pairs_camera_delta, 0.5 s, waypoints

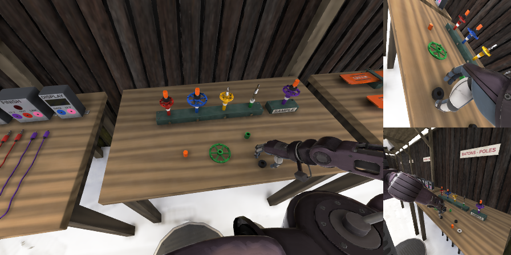R 271 121 570, 0 61 79, -68 -57 45, 46, tips 12 10 104, 20 69 105, 5 69 105, -8 34 55, -18 33 50. Base. Camera 562, 0 -62 -79

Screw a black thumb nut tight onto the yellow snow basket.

position x=-1 y=-1 z=+1 rotation rx=+0.0 ry=+0.0 rz=+0.0 grip=+1 thumb thumb_x=+0 thumb_y=+0 thumb_z=+0 index index_x=+0 index_y=+1 index_z=+0 middle middle_x=+0 middle_y=+0 middle_z=+0 ring ring_x=+0 ring_y=+1 ring_z=+0 little little_x=+0 little_y=+0 little_z=+0
